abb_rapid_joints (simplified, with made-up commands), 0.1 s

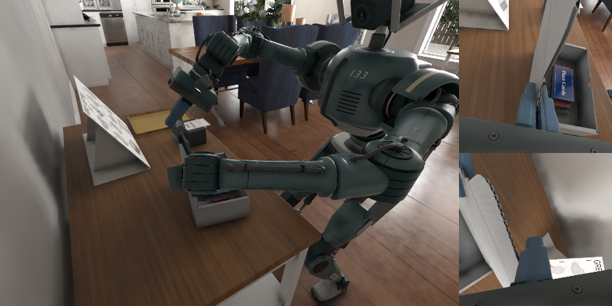R joints 107 0 -95 61 72 -76 -26, 642 40 287, 64 0 -77, 77 0 64, 0. L joints 87 32 -87 51 138 -75 -78, 614 131 182, 0 -79 -61, -100 0 1, 3. Torso joints 311. Base. Camera 668 599 551, -26 -79 -55, -95 30 2
T_ROB_R: MoveAbsJ [107.4,0.4,-94.5,61.3,71.8,-75.6,-25.9], v10, fine, tool0;
T_ROB_R: g_MoveTo 0.0;
T_ROB_L: MoveAbsJ [87.0,31.7,-86.9,50.9,138.0,-74.8,-78.1], v10, fine, tool0;
T_ROB_L: g_MoveTo 2.6;
Set_torso [310.5];
Set_base [0.0,0.0,0.0];

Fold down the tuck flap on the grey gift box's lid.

T_ROB_R: MoveAbsJ [107.5,0.6,-94.4,62.0,71.8,-75.8,-25.5], v30, fine, tool0;
T_ROB_R: g_MoveTo 0.2;
T_ROB_L: MoveAbsJ [87.0,31.7,-87.0,50.7,138.1,-75.0,-78.1], v10, fine, tool0;
T_ROB_L: g_MoveTo 0.5;
